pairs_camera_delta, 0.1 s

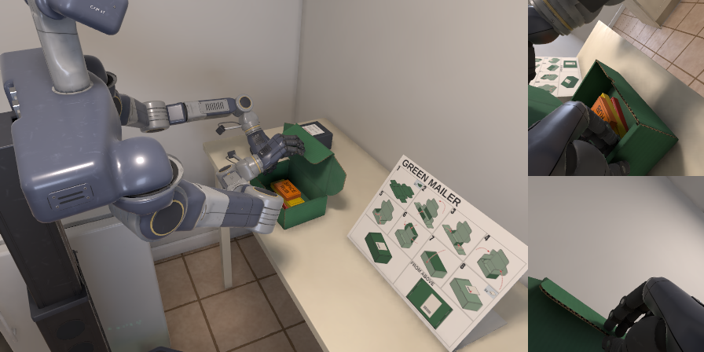R 104 -88 1262, 85 4 52, 31 -84 -44, 4, tips 15 36 124, 22 54 125, 3 56 125, -13 53 122, -28 50 109. L 3 -20 1409, 25 76 60, -36 -50 79, 4, tips 15 -35 124, 20 -54 126, 3 -53 125, -12 -53 121, -28 -49 110. Base. Camera 881, 2 -81 -59

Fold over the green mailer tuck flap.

R: position x=+14 y=+17 z=+22 rotation rx=+0.8 ry=+1.4 rz=-1.9 grip=-4 thumb thumb_x=+2 thumb_y=+22 thumb_z=-9 index index_x=-1 index_y=-11 index_z=-5 middle middle_x=+1 middle_y=-9 middle_z=-3 ring ring_x=+1 ring_y=-3 ring_z=-1 little little_x=+0 little_y=+0 little_z=+0 | L: position x=+0 y=+3 z=+2 rotation rx=-0.2 ry=-0.1 rz=+0.2 grip=-4 thumb thumb_x=-3 thumb_y=-21 thumb_z=-8 index index_x=+0 index_y=+15 index_z=-7 middle middle_x=+1 middle_y=+5 middle_z=-2 ring ring_x=+0 ring_y=+2 ring_z=-1 little little_x=+0 little_y=+0 little_z=+0 | base forward=+0 left=+0 turn_left=+0.0
